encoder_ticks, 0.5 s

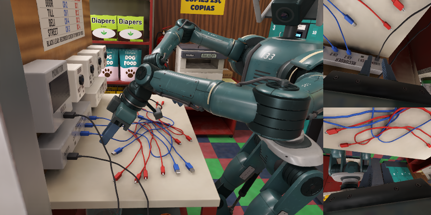R joints 109 15 -116 88 -50 100 34, 374 -99 122, -50 -28 -82, 49 -87 0, 26. L joints 94 43 -94 94 -115 67 -124, 615 207 135, 57 -2 -82, 0 100 -2, 29. Torso joints 399. Base. Camera 509 766 456, -8 -92 -38, -100 7 4
3288,2217,724,3046,1482,3183,2439,26,3122,2542,977,3115,742,2806,642,29,399,0,0,2048

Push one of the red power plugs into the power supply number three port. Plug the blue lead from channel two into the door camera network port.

3306,2302,702,3184,1622,2922,2850,26,3126,2405,968,3065,683,2947,911,29,399,0,0,2048
